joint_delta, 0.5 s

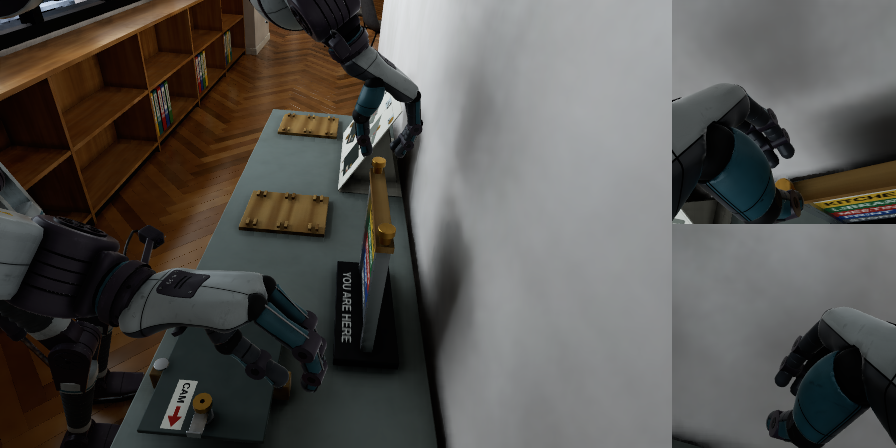R joints 15 105 -40 122 -24 -56 133, 579 -623 275, 60 -27 -76, 69 -32 65, 29, tips 21 33 153, 30 83 154, 6 83 155. L joints 106 3 -92 79 55 -83 84, 772 -231 342, 0 0 -100, -100 -9 0, 38, tips 22 -29 153, 33 -88 154, 9 -87 154. Torso joints 533. Base. Camera 554 -896 663, 17 79 -58, 98 -16 7

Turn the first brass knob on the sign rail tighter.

R501502500501501499501499t500500500i500500500 L506511491504506475539499t500500500i500500500m500501501 B500500500
